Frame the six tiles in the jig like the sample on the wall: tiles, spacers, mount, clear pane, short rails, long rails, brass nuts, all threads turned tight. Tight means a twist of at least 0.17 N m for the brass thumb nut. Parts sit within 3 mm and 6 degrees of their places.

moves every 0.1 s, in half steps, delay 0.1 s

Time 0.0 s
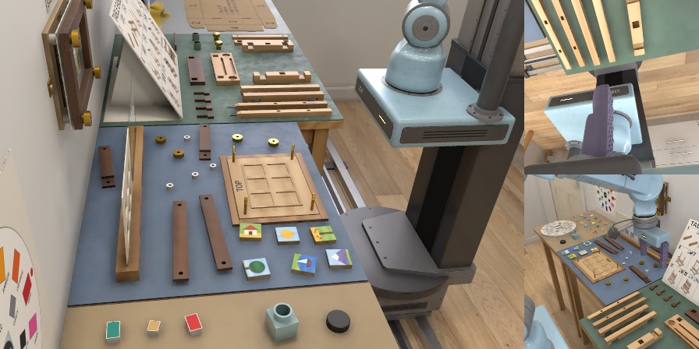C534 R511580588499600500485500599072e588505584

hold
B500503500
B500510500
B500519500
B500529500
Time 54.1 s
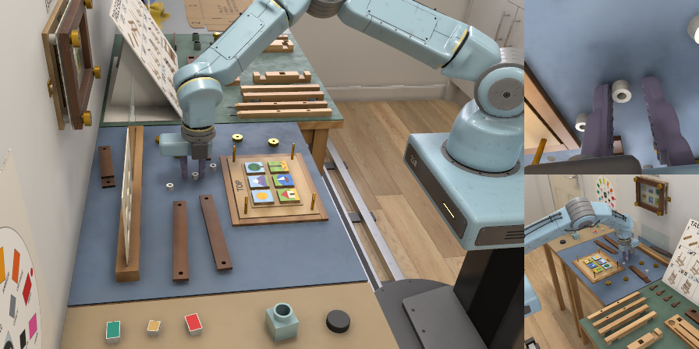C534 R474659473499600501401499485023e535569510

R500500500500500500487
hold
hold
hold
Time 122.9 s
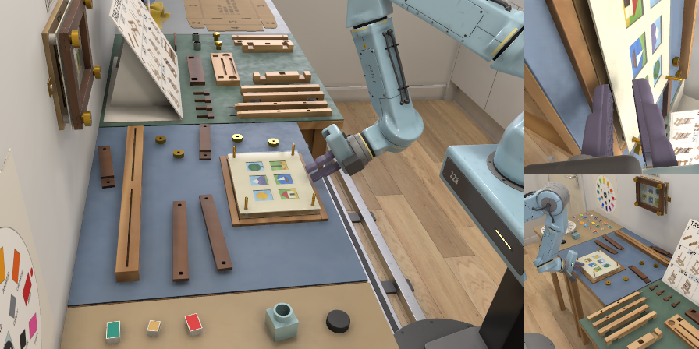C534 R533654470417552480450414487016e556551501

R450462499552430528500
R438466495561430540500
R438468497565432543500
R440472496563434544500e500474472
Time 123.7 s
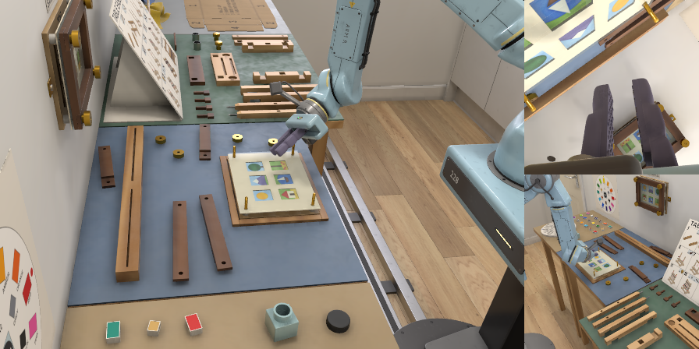C534 R511640469434550444542463417016e558535490

R442486495559434550500
R438490497561434549500
R438494497558436548500
R439496499559434550500
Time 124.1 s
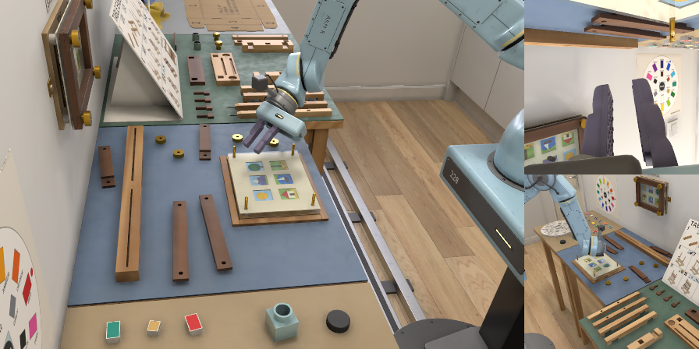C534 R498636469444555438581521446016e556534485

R439498499557436550484
R437500499557436550500
R435502500557434550500
R435504500554434549500
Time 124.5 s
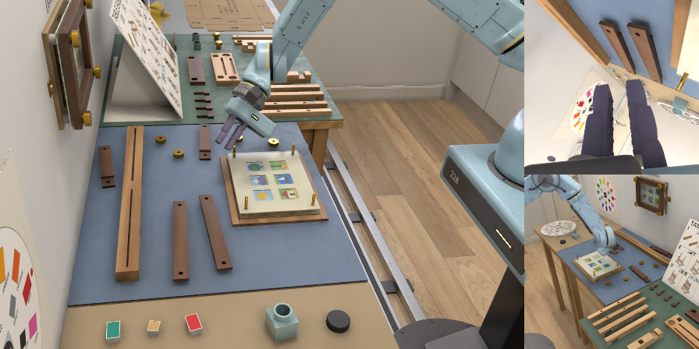C534 R484636469453564439576564508006e552538481

R436506502554434549500
R436508502556434548500
R435510500556434548500
R435512500554434549500
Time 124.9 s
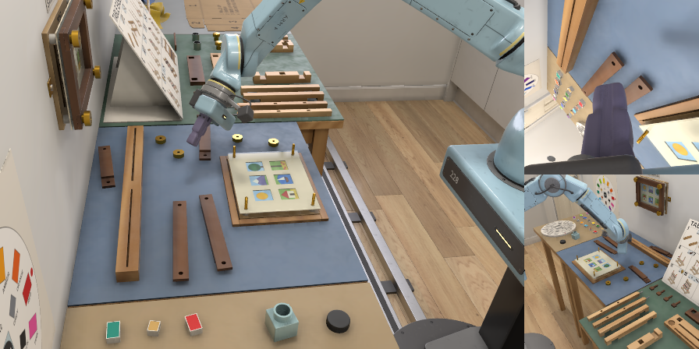C534 R470637469457572446530568567000e547544479

R435516500554434549500
R435516500556434547500
R435516500556432547500
R437518499557432544500
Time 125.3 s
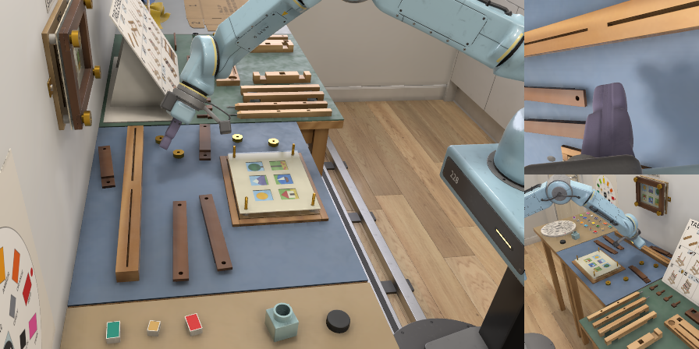C534 R455640469455578456469532589000e543553477

R437520499557434544500
R438520497558434543500
R440520501560434542500
R442520500560436542500
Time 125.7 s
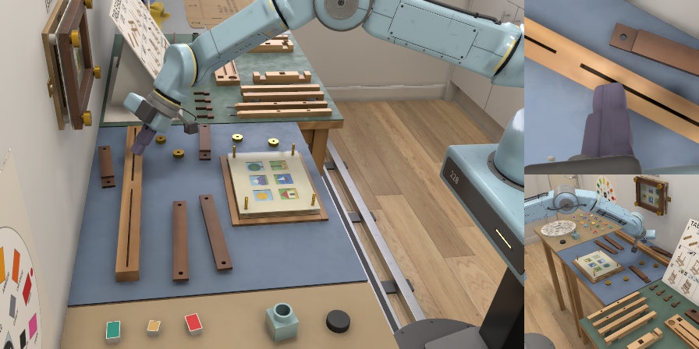C534 R441644469449579467425478563000e538566474

R446522500562438542500
R452520500558444537500
R462516502549454530500
R473512502536466520500
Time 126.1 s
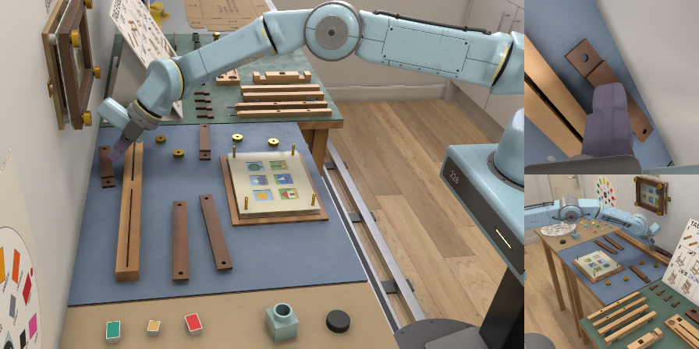C534 R429647469439576477421438505000e535579471

R486506502522480513500
R494502500
R498502501503498501500
R499502498500500500500
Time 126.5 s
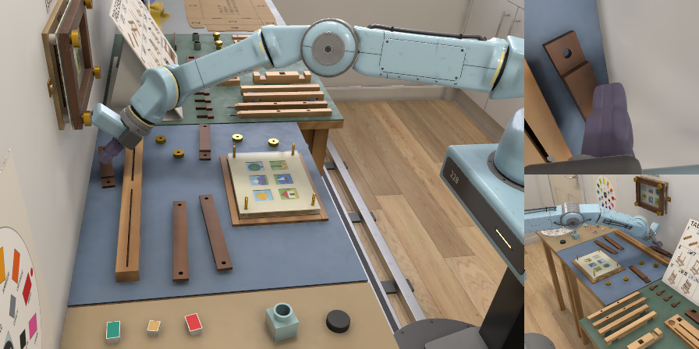C534 R425649470435573481430432479000e535585470

hold
hold
R500516500
R500532500499500498500
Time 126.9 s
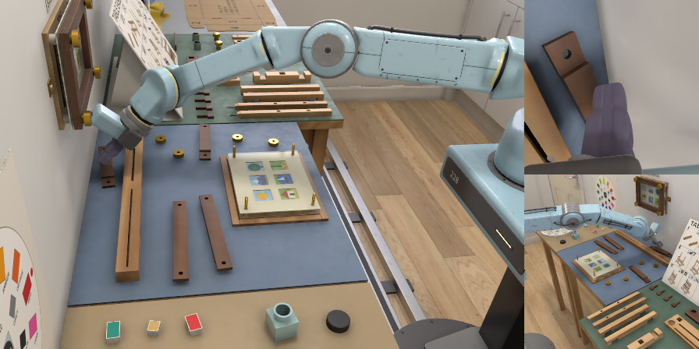C534 R425649470435573481430432479000e535585470

R501532497
R501520493499502498500
R508510477501506493500
R517510456504510483500
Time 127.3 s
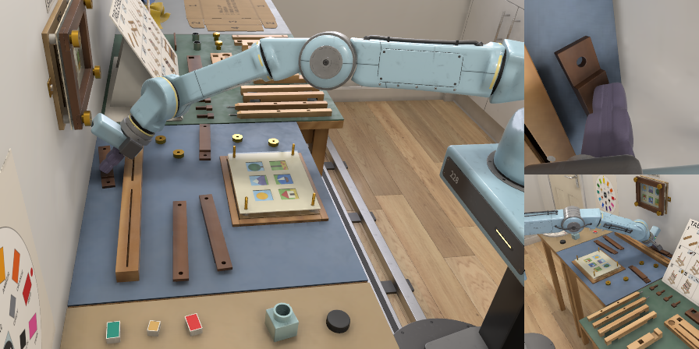C534 R425654469435574481429432479000e535590469

R521510444506514478500
R523510439506514478500
R521510435504512483500
R519508434502508488500
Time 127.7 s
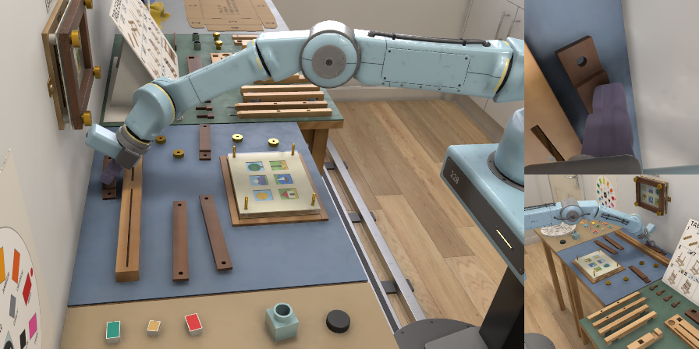C534 R429655458444582489420443484000e533583458

R516508433501504493500
R515508431e500482446
R515508429e502484445
R515508429
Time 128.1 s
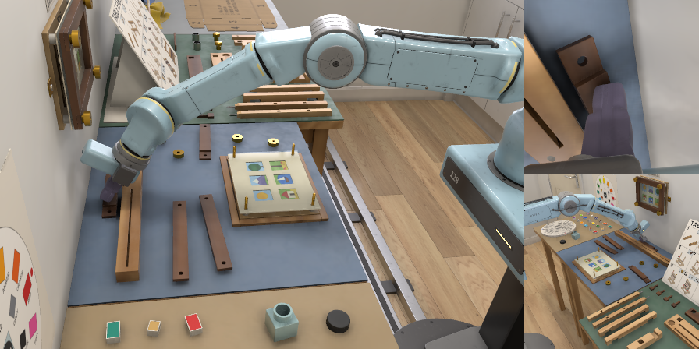C534 R432655446448585492416447487000e533577446

R515508429500500496500
R515508429
R512508428
R513508430
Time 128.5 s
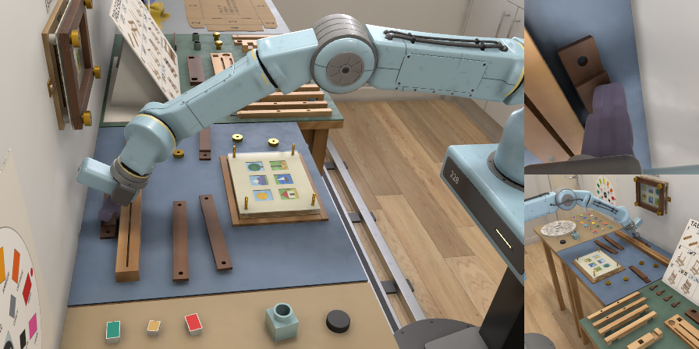C534 R435655429449586492416448486000e533575436

R513508430
R515508429
R515508429
R513508432
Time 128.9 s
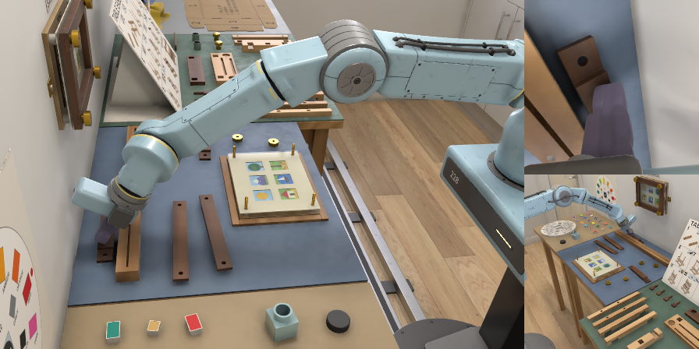C534 R437655414449586492416448486000e535574426

R515508440500500496500
R514508449501500493500
R512508456501500491500
R515508462501500491500
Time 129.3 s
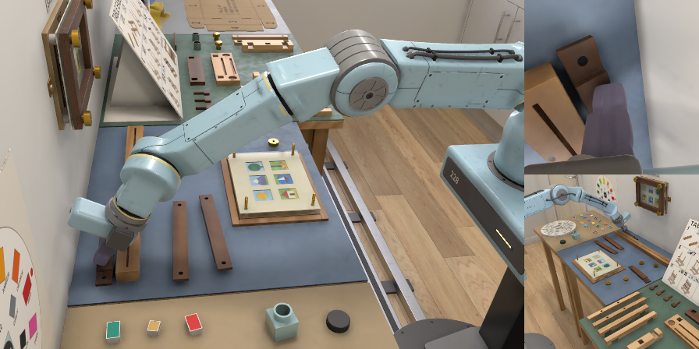C534 R440655402451587492414450486000e537575417

R513508469501500493500
R513508473501500493500
R508504484
R504498494499500496535
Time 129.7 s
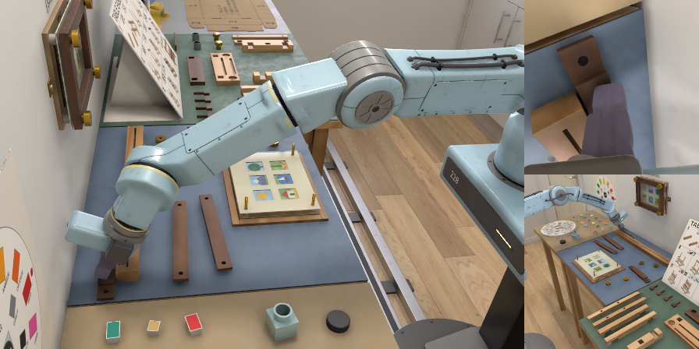C534 R442655395455589493412454486000e538577413

R504482499500500494500
R508468499501500491500
R519476494503500480500
R530498494506500467500
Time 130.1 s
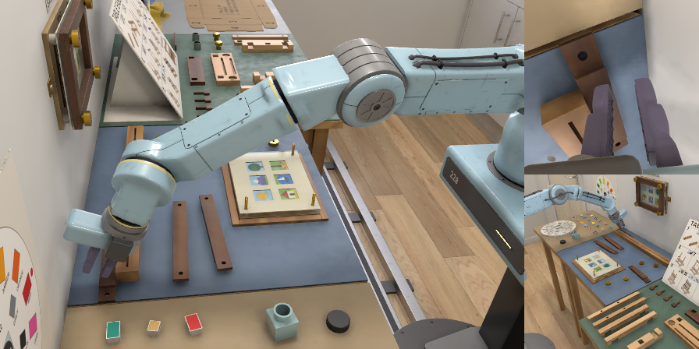C534 R444652394459591493410459486025e538575413

R528508495507500469500
R516504498504500483500
R506500500
hold
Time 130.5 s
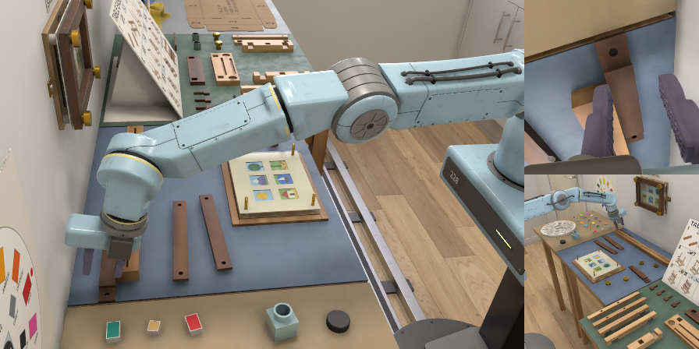C534 R449652392477597496404477484035e538584413

hold
R502518499
R502536499499498498500
R500536500
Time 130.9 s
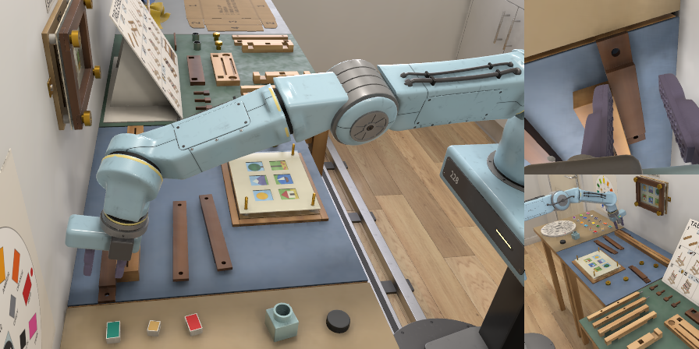C534 R449653392478597496404477484035e537584413

R498524501
R500512500
R497504499
hold
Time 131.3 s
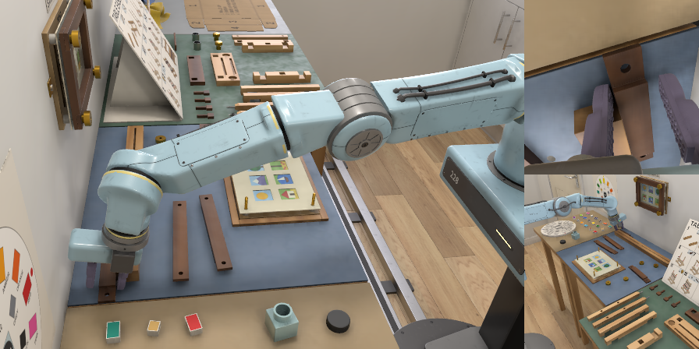C534 R449658392479598496404478483035e537592415

hold
hold
R500500500498500501465
hold
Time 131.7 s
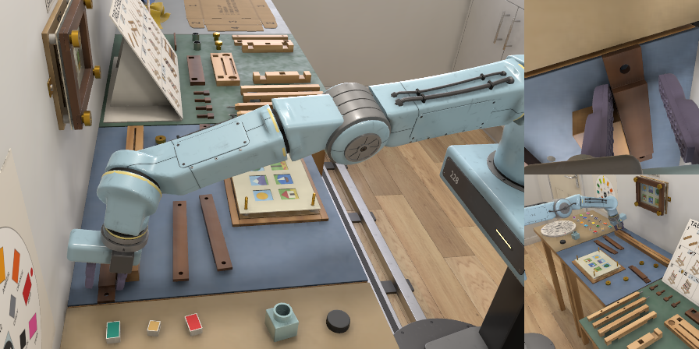C534 R449658392478598496404478483035e537593415

hold
hold
hold
hold
